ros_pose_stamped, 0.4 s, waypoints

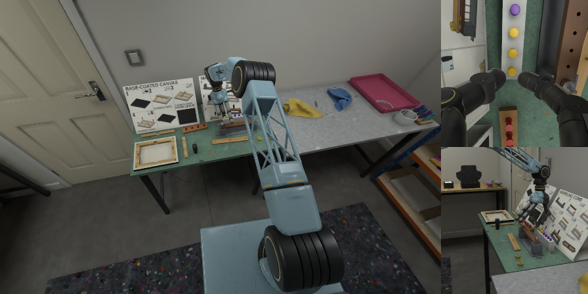R 925 51 108, -7 -18 -98, -99 -9 9, 14, tips 0 -23 175, 30 121 161, 0 14 176, -30 123 159. Camera 14 193 955, 60 -8 -80, -14 -99 0
pose: {position: {x: 0.9249, y: 0.0505, z: 0.1079}, orientation: {x: 0.736, y: -0.670, z: 0.034, w: 0.089}}
gripper: {position: 0.0137}
thumb: {thumb_x: 0.0000, thumb_y: -0.0229, thumb_z: 0.1751}
index: {index_x: 0.0303, index_y: 0.1207, index_z: 0.1606}
middle: {middle_x: 0.0000, middle_y: 0.0141, middle_z: 0.1763}
ring: {ring_x: -0.0303, ring_y: 0.1227, ring_z: 0.1588}

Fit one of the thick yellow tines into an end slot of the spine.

pose: {position: {x: 0.9235, y: 0.0510, z: 0.0977}, orientation: {x: 0.735, y: -0.671, z: 0.034, w: 0.089}}
gripper: {position: 0.0207}
thumb: {thumb_x: 0.0000, thumb_y: -0.0229, thumb_z: 0.1761}
index: {index_x: 0.0303, index_y: 0.1261, index_z: 0.1563}
middle: {middle_x: 0.0000, middle_y: 0.0213, middle_z: 0.1781}
ring: {ring_x: -0.0303, ring_y: 0.1242, ring_z: 0.1565}
